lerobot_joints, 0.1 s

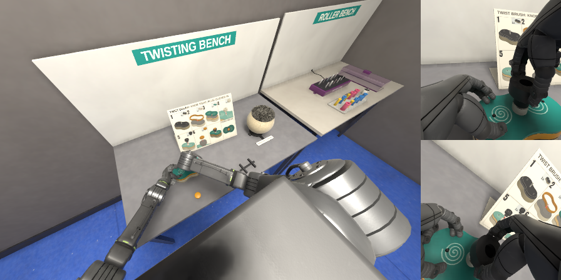R joints 15 15 -39 89 -9 -71 59, 504 -119 106, -1 1 -100, 96 -29 -1, 45, tips 12 8 104, 21 66 105, 5 66 105, -8 34 50, -17 33 45. L joints 20 9 -53 62 5 -9 73, 501 -65 67, 9 -70 -70, -99 -3 -10, 41, tips 14 -13 104, 20 -67 105, 5 -67 105, -8 -34 56, -17 -33 50. Torso joints 927. Base. Head -31 52. Camera 113 -39 791, 53 -32 -79, -52 -85 0
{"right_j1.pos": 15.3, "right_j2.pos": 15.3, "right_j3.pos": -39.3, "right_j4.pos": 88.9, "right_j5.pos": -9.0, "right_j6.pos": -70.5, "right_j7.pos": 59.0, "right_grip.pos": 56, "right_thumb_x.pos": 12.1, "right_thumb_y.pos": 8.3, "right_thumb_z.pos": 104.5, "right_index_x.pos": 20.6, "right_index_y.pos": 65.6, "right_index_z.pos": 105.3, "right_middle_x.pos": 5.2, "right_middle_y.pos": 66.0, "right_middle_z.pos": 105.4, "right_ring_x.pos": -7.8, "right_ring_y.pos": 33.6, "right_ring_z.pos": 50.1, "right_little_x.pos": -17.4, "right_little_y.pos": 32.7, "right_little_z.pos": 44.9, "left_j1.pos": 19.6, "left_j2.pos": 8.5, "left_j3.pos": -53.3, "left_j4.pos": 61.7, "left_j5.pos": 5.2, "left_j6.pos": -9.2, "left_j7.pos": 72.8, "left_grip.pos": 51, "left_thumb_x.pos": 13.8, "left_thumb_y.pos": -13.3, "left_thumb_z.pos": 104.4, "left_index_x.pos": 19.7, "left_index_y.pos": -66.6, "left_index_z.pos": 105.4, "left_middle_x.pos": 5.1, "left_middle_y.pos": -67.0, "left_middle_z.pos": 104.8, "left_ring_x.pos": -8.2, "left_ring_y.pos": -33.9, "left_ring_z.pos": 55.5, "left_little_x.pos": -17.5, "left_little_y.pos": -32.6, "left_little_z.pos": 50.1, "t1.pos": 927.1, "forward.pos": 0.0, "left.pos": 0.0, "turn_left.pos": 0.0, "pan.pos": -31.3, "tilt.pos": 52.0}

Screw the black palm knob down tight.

{"right_j1.pos": 15.1, "right_j2.pos": 13.2, "right_j3.pos": -38.6, "right_j4.pos": 88.0, "right_j5.pos": -12.8, "right_j6.pos": -73.1, "right_j7.pos": 62.7, "right_grip.pos": 38, "right_thumb_x.pos": 16.0, "right_thumb_y.pos": 32.6, "right_thumb_z.pos": 100.3, "right_index_x.pos": 19.1, "right_index_y.pos": 53.6, "right_index_z.pos": 103.2, "right_middle_x.pos": 5.2, "right_middle_y.pos": 53.5, "right_middle_z.pos": 102.2, "right_ring_x.pos": -8.3, "right_ring_y.pos": 33.7, "right_ring_z.pos": 48.9, "right_little_x.pos": -17.1, "right_little_y.pos": 32.7, "right_little_z.pos": 44.2, "left_j1.pos": 19.5, "left_j2.pos": 7.6, "left_j3.pos": -52.8, "left_j4.pos": 59.4, "left_j5.pos": 4.5, "left_j6.pos": -8.2, "left_j7.pos": 72.5, "left_grip.pos": 53, "left_thumb_x.pos": 1.9, "left_thumb_y.pos": -12.2, "left_thumb_z.pos": 103.5, "left_index_x.pos": 19.7, "left_index_y.pos": -66.8, "left_index_z.pos": 105.4, "left_middle_x.pos": 3.3, "left_middle_y.pos": -67.2, "left_middle_z.pos": 105.3, "left_ring_x.pos": -9.1, "left_ring_y.pos": -34.0, "left_ring_z.pos": 55.6, "left_little_x.pos": -17.1, "left_little_y.pos": -32.7, "left_little_z.pos": 50.1, "t1.pos": 926.5, "forward.pos": 0.0, "left.pos": 0.1, "turn_left.pos": 0.0, "pan.pos": -31.2, "tilt.pos": 52.0}
